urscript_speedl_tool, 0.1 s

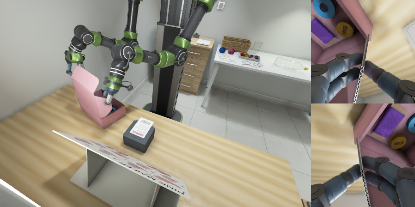R -407 430 691, 6 91 -42, 99 -10 -6, 0, tips 0 -7 144, 12 5 146, -12 7 146. L -199 430 507, -42 91 2, 17 10 -98, 0, tips 0 6 144, 12 -7 146, -12 -9 146. Base. Camera 619, 5 64 77, 100 -7 0

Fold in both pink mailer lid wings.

speedl(in_tool([-0.001, 0.029, 0.004, 0.12, -0.08, 0.56]), a=5) # right
rq_move(255) # right
set_thumb([0.000, 0.000, 0.000]) # right
set_index([0.000, 0.000, 0.000]) # right
set_middle([0.000, 0.000, 0.000]) # right
speedl(in_tool([-0.001, -0.032, 0.005, -0.18, -0.08, -0.53]), a=5) # left
rq_move(255) # left
set_thumb([0.000, 0.000, 0.000]) # left
set_index([0.000, 0.000, 0.000]) # left
set_middle([0.000, 0.000, 0.000]) # left
set_base([0.000, 0.000, 0.00])
